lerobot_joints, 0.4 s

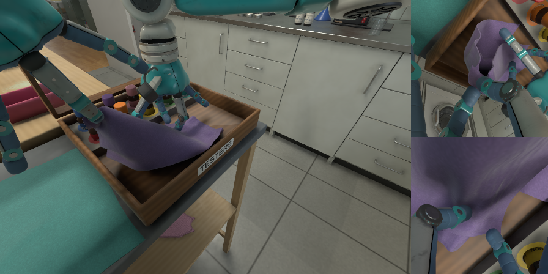R joints 61 32 -66 88 71 -89 52, 453 -127 895, -6 -1 -100, 98 21 -6, 25, tips 0 -19 123, 96 0 109, 0 19 123, -92 0 112. L joints 83 34 -79 115 -105 66 118, 368 -9 1010, 12 -32 -94, 95 32 1, 0, tips 0 5 124, 84 0 118, 0 -8 124, -80 0 120. Torso joints 523. Base. Head -29 41. Camera 150 -40 1125, 66 -36 -66, -48 -88 0
{"right_j1.pos": 61.0, "right_j2.pos": 32.0, "right_j3.pos": -65.7, "right_j4.pos": 87.7, "right_j5.pos": 70.5, "right_j6.pos": -89.2, "right_j7.pos": 51.6, "right_grip.pos": 20, "right_thumb_x.pos": 0.0, "right_thumb_y.pos": -19.5, "right_thumb_z.pos": 122.8, "right_index_x.pos": 96.1, "right_index_y.pos": 0.0, "right_index_z.pos": 108.6, "right_middle_x.pos": 0.0, "right_middle_y.pos": 18.9, "right_middle_z.pos": 123.4, "right_ring_x.pos": -92.1, "right_ring_y.pos": 0.0, "right_ring_z.pos": 112.1, "left_j1.pos": 83.4, "left_j2.pos": 34.0, "left_j3.pos": -79.2, "left_j4.pos": 114.7, "left_j5.pos": -104.9, "left_j6.pos": 66.3, "left_j7.pos": 118.5, "left_grip.pos": 0, "left_thumb_x.pos": 0.0, "left_thumb_y.pos": 5.2, "left_thumb_z.pos": 123.6, "left_index_x.pos": 84.4, "left_index_y.pos": 0.0, "left_index_z.pos": 117.9, "left_middle_x.pos": 0.0, "left_middle_y.pos": -8.3, "left_middle_z.pos": 123.7, "left_ring_x.pos": -80.1, "left_ring_y.pos": 0.0, "left_ring_z.pos": 120.0, "t1.pos": 523.1, "forward.pos": 0.0, "left.pos": 0.0, "turn_left.pos": 0.0, "pan.pos": -28.7, "tilt.pos": 41.3}

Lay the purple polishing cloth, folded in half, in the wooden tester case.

{"right_j1.pos": 60.8, "right_j2.pos": 31.6, "right_j3.pos": -65.9, "right_j4.pos": 87.3, "right_j5.pos": 70.2, "right_j6.pos": -88.9, "right_j7.pos": 51.6, "right_grip.pos": 20, "right_thumb_x.pos": 0.0, "right_thumb_y.pos": -19.4, "right_thumb_z.pos": 122.8, "right_index_x.pos": 95.9, "right_index_y.pos": 0.0, "right_index_z.pos": 108.7, "right_middle_x.pos": 0.0, "right_middle_y.pos": 19.4, "right_middle_z.pos": 123.4, "right_ring_x.pos": -95.4, "right_ring_y.pos": 0.0, "right_ring_z.pos": 109.1, "left_j1.pos": 83.4, "left_j2.pos": 34.0, "left_j3.pos": -79.2, "left_j4.pos": 114.7, "left_j5.pos": -104.9, "left_j6.pos": 66.3, "left_j7.pos": 118.5, "left_grip.pos": 0, "left_thumb_x.pos": 0.0, "left_thumb_y.pos": -8.4, "left_thumb_z.pos": 115.3, "left_index_x.pos": 84.8, "left_index_y.pos": 0.0, "left_index_z.pos": 117.7, "left_middle_x.pos": 0.0, "left_middle_y.pos": 11.5, "left_middle_z.pos": 111.4, "left_ring_x.pos": -75.5, "left_ring_y.pos": 0.0, "left_ring_z.pos": 122.1, "t1.pos": 523.1, "forward.pos": 0.0, "left.pos": 0.0, "turn_left.pos": 0.0, "pan.pos": -28.6, "tilt.pos": 41.3}
